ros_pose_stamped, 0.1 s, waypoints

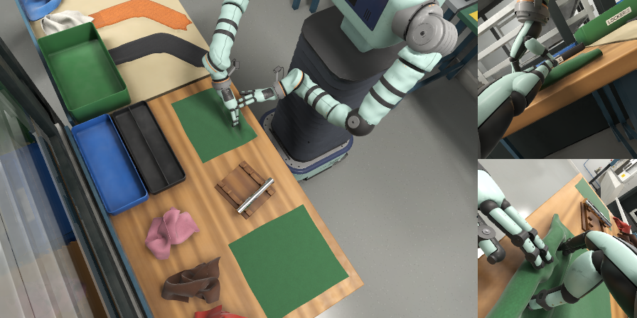R 512 2 816, 0 0 -100, 6 100 0, 81, tips 16 -7 103, 18 87 105, 3 90 105. L 422 -23 775, 49 -27 -83, -87 -14 -47, 24, tips 47 -88 62, 22 -120 81, 4 -129 85. Base. Camera 900 562 1938, -27 -31 -91, -87 49 8
right_pose: {position: {x: 0.5120, y: 0.0017, z: 0.8158}, orientation: {x: -0.032, y: -1.000, z: 0.001, w: 0.002}}
right_gripper: {position: 0.0806}
right_thumb: {thumb_x: 0.0162, thumb_y: -0.0068, thumb_z: 0.1028}
right_index: {index_x: 0.0185, index_y: 0.0869, index_z: 0.1050}
right_middle: {middle_x: 0.0030, middle_y: 0.0895, middle_z: 0.1053}
left_pose: {position: {x: 0.4225, y: -0.0230, z: 0.7747}, orientation: {x: -0.698, y: 0.653, z: -0.284, w: 0.073}}
left_gripper: {position: 0.0243}
left_thumb: {thumb_x: 0.0466, thumb_y: -0.0876, thumb_z: 0.0621}
left_index: {index_x: 0.0224, index_y: -0.1200, index_z: 0.0811}
left_middle: {middle_x: 0.0037, middle_y: -0.1291, middle_z: 0.0853}
base: {forward: 0.0000, left: 0.0000, turn_left: 0.000}

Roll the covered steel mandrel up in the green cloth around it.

right_pose: {position: {x: 0.5188, y: 0.0024, z: 0.8165}, orientation: {x: -0.036, y: -0.999, z: 0.001, w: 0.001}}
right_gripper: {position: 0.0797}
right_thumb: {thumb_x: 0.0118, thumb_y: -0.0099, thumb_z: 0.1032}
right_index: {index_x: 0.0181, index_y: 0.0899, index_z: 0.1041}
right_middle: {middle_x: 0.0031, middle_y: 0.0897, middle_z: 0.1052}
left_pose: {position: {x: 0.4342, y: -0.0237, z: 0.7666}, orientation: {x: -0.704, y: 0.654, z: -0.270, w: 0.057}}
left_gripper: {position: 0.0093}
left_thumb: {thumb_x: 0.0465, thumb_y: -0.0877, thumb_z: 0.0621}
left_middle: {middle_x: -0.0012, middle_y: -0.1091, middle_z: 0.1014}
base: {forward: 0.0000, left: 0.0001, turn_left: -0.001}
